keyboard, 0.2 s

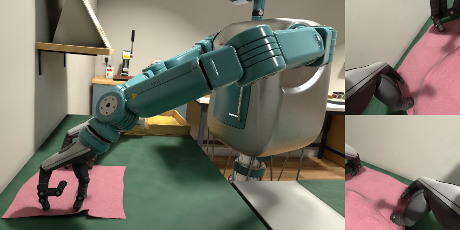R -230 315 667, 7 91 -40, -99 2 -12, 29, tips 16 16 124, 15 76 125, 7 44 74. L -197 316 478, 3 98 -17, 99 -1 12, 28, tips 16 -17 124, 15 -76 125, 6 -44 75. Base. Camera 1131, 2 22 97, 100 -9 0

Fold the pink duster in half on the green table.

R> f1 x1 thumb 0 1 0 L> f1 z3
